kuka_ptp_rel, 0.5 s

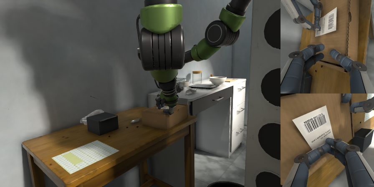R joints -6 28 48 -4 -75 -93, 595 -88 91, -10 58 -81, -15 79 59, 0, tips 0 -1 142, 12 5 146, -12 5 146. L joints -34 -3 85 12 -64 35, 498 -36 101, 76 -18 -62, -65 -29 -71, 12, tips 0 15 145, 12 -15 147, -12 -14 146. Torso joints 707. Base. Camera -296 456 351, 89 -42 -18, -43 -90 -6

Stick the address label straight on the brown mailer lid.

R: PTP_REL {A1 1.55, A2 -10.76, A3 17.17, A4 0.10, A5 -6.26, A6 -2.01}
L: PTP_REL {A1 0.12, A2 -0.04, A3 -0.39, A4 0.25, A5 0.44, A6 -0.40}
L: GRIP(14.5)
L: SET_thumb({thumb_x 0.0, thumb_y 0.5, thumb_z 1.2})
